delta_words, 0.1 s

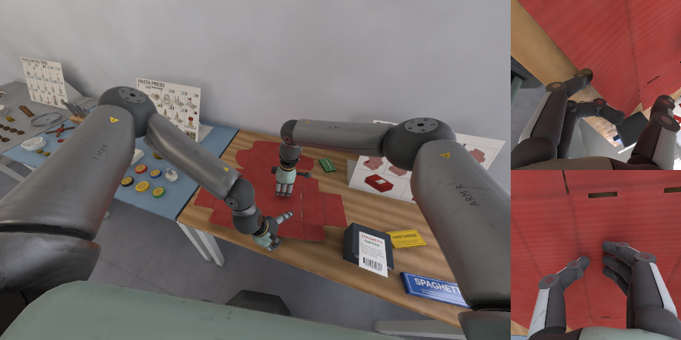R 121 621 445, 0 100 1, -14 1 -99, 18, tips 0 -19 145, 23 18 146, 0 18 146, -23 18 146. L 71 618 231, 39 91 14, 62 -37 69, 60, tips 0 99 130, 23 -2 142, 0 22 97, -23 0 140. Base. Camera 642, 0 74 67, 100 0 0

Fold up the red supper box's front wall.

R right 1 down 14 near 3 tipaway 0 open 9t500497501i500504502m500505502r500504502 L left 12 down 7 away 1 tipaway 3 cw 2 tipleft 4 open 1t500500501i500508494m500500500r500501499 B500500500
